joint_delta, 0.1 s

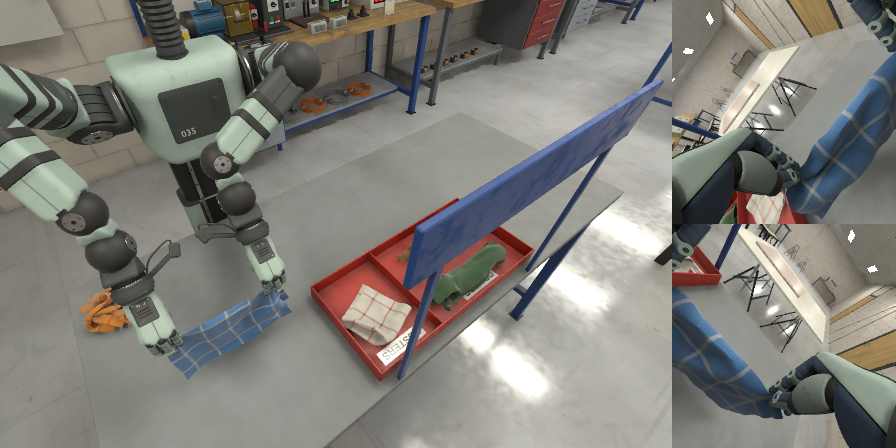R joints 136 25 12 116 17 17 -19, 522 -245 172, 1 0 -100, 100 1 1, 0, tips 12 34 106, 18 42 106, 4 42 106, -11 38 102. L joints 113 -7 60 91 62 14 9, 516 -52 171, 0 0 -100, -100 -1 0, 0, tips 13 -32 105, 19 -42 106, 2 -40 105, -10 -38 102. Torso joints 836. Base. Camera 922 -155 770, -58 39 -72, 57 82 -1

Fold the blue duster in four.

R509504495522499507496500t504532484i497481491m500489494r500500500 L503500504527510509525500t504470485i497518491m503509495r500499500 B500500500
